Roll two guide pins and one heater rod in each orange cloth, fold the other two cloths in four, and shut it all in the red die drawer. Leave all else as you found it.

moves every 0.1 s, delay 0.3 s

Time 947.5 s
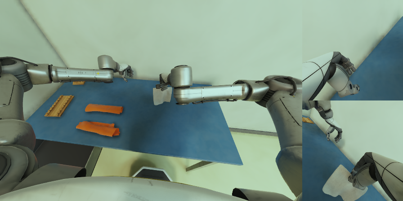C550 R518606359497599514480486597000t519549631i518564635m505562635r489558632e613564311 L458621405508599513456515412040t514477634i525421635m506422635r488421631e381551316 E506550

Rt503530482
Rt503530482
R501500498t503530483 L502499499
Rt503530483
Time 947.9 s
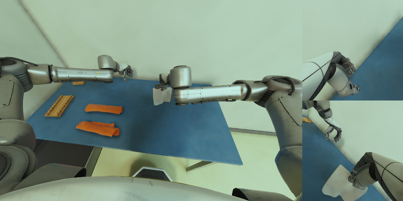C550 R518606359497599514481486597000t519549631i518564635m505562635r489558632e612564311 L457620405507599514456515411040t514477634i525421635m506422635r488421631e380551316 E506550

Rt503530482 L502498498
Rt503530482i503476490
Rt503530482
Rt503530483r500499500
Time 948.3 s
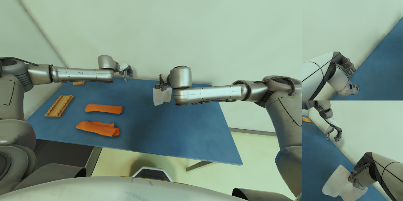C550 R518606359497599514481486597000t519549631i518564635m505562635r489558632e613564311 L458620405507599514456515411040t514477634i525421635m506422635r488421631e381551316 E506550

Rt504530483i491479491m500487494r500498500
Rt504530483i489482492 B495500500
Rt504531483 L501499499 B484501499
Rt504531482i490480491m499486494r500499499 B470502498
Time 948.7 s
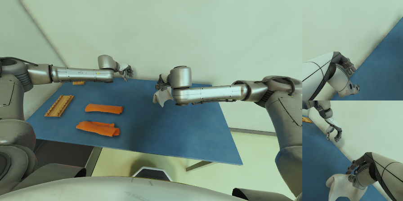C550 R518606359497599514481486597000t519550631i533559634m506562635r489558632e613564311 L458620405507599514456515411040t514477634i525421635m506422635r488421631e381551316 E506550

Rt503530482i492477489 B457503498
Rt504530482i493475488r500499500 B447504498
Rt504530482 B441505497
Rt504530482 B439505497
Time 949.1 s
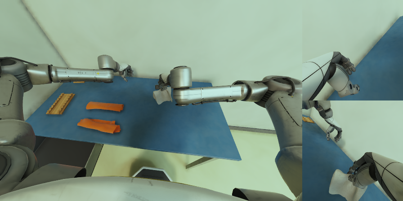C551 R518606358497599513481486597000t519551631i527563636m506562635r489556631e613564311 L458621404507599513456515411040t514477634i525421635m506422635r488421631e380551316 E506550

Rt504530482 B441504497
Rt504530482 B446504497
Rt504530482 B455503498
Rt504530482 B466502499
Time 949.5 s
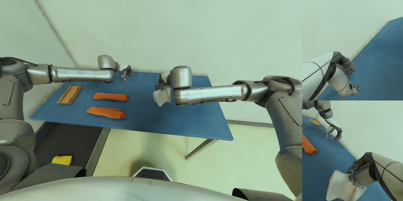C550 R518606359497599514481486597000t519551631i529563636m506561636r489555632e613564315 L458620405507599514456516411040t514477634i525421635m506422635r488421631e381551320 E506550

Rt504530482 B480501499
Rt504530482 B492503501
Rt504530482 B496511506
Rt504530482 B493523514
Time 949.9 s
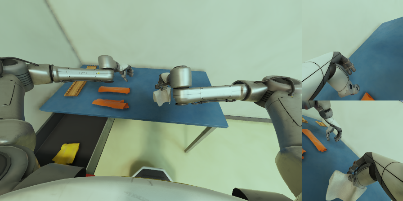C550 R518606360497599514481485597000t519551631i529563636m506561636r489555632e613565314 L458620406507599514456516411040t514477634i525421635m506422635r488421631e382551320 E506550

Rt504530482 B488536522
Rt504530482 B483546529
Rt504530482 B480553534
Rt504530482 B478557536
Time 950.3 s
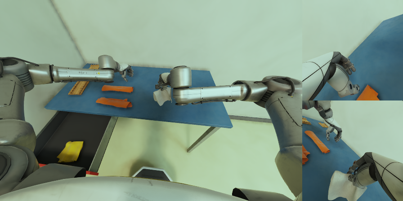C551 R517607359496599513481486597000t519551631i529563636m506561636r489555632e612564309 L457621405506599513456515411040t514477634i525421635m506422635r488421631e381551316 E506550

Rt504530482 B479556535
Rt504530482 B480552533
Rt504530482 B483545529
Rt504530482 B487536523
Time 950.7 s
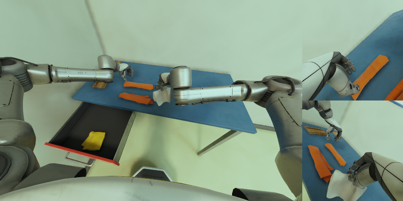C550 R518606359497599514481486597000t519552631i529563636m506561636r489555632e614564311 L458620405508599514456516411040t514477634i525421635m506422635r488421631e382551316 E506550

Rt504530482 B492523515
Rt504530482 B497510507
Rt504530482
Rt504530482
